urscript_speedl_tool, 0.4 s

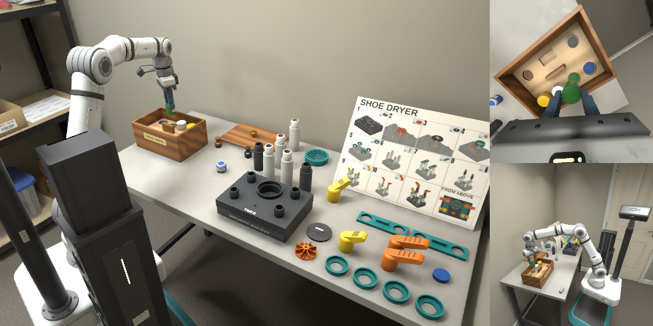R -323 587 1330, 0 100 0, -44 0 90, 37. Base. Camera 752, -2 55 83, 100 4 0

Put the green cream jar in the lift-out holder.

speedl(in_tool([0.006, 0.016, 0.002, 0.01, -0.01, 0.01]), a=5)
rq_move(197)
set_base([0.000, 0.000, 0.000])
